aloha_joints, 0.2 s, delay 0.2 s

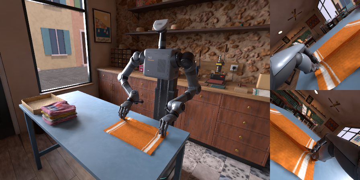R joints 5 45 -67 111 -47 -57 94, 443 -84 32, 42 3 -91, 90 9 42, 0, tips 15 42 124, 24 56 125, 6 55 126, -13 49 121. L joints -34 14 -16 119 -6 -22 13, 436 243 34, 41 -4 -91, -90 10 -42, 0, tips 15 -36 124, 24 -50 125, 6 -50 126, -13 -48 121. Torso joints 728. Base. Camera 1161 581 562, -75 -59 -30, -62 79 2
[-0.595, 0.253, -0.271, 2.081, -0.099, -0.387, 0.225, 0.00, 0.015, -0.036, 0.124, 0.024, -0.050, 0.125, 0.006, -0.050, 0.126, -0.013, -0.048, 0.121, 0.082, 0.777, -1.164, 1.929, -0.812, -0.992, 1.645, 0.00, 0.015, 0.042, 0.124, 0.024, 0.056, 0.125, 0.006, 0.055, 0.126, -0.013, 0.049, 0.121, 0.728, 0.000, 0.000, 0.000]

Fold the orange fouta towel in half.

[-0.699, 0.269, -0.275, 2.143, -0.109, -0.367, 0.220, 0.00, 0.021, -0.073, 0.106, 0.022, -0.028, 0.114, 0.006, -0.037, 0.119, -0.013, -0.048, 0.121, 0.048, 0.812, -1.194, 1.985, -0.816, -1.041, 1.637, 0.01, 0.022, 0.078, 0.106, 0.023, 0.037, 0.116, 0.006, 0.042, 0.119, -0.013, 0.049, 0.121, 0.728, 0.000, 0.000, -0.001]
